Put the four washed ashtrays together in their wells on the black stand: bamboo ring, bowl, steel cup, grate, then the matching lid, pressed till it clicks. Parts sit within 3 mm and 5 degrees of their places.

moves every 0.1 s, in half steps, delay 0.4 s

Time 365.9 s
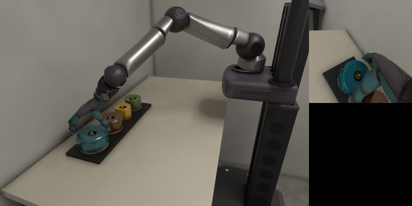C525 R434600411499600501400499493096t515480619i521614620m504614621r487614617l472611598e521510470

R502498501t500512505i500486505m500488504r500489504l500492505
Rt500511503i500488502m500488501r500490502l500496502
Rt500507501i500497500m500495500r500493501l500496502
Rt500499500i500501500m500501500
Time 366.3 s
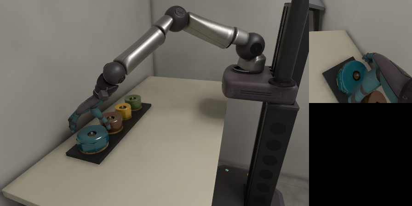C525 R434599411500600500400500493096t515482620i521612621m504612623r488612619l472607601e521510470

Rt500499500i500498501m500501500
Rt500502500i500497500m500498500
Rt500509501i500496500m500497500
Rt500515502i500495501m500496500
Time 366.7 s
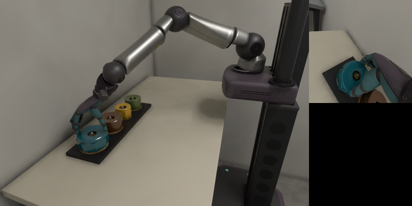C525 R434599411500600500400500493089t515495624i521599625m504599625r488599622l473597606e521510470

Rt500499500i500501500m500499500
R502504501t500496499
R502510501
R502518501t500497499
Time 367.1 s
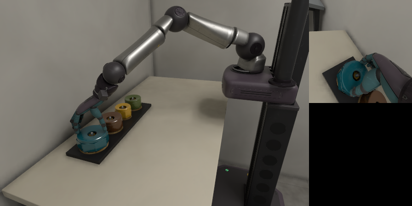C525 R434599411500600500400500493083t515498625i521596625m504598625r488598622l472596606e521510470

R502522501
R504528501
R504532501
Rm500502501
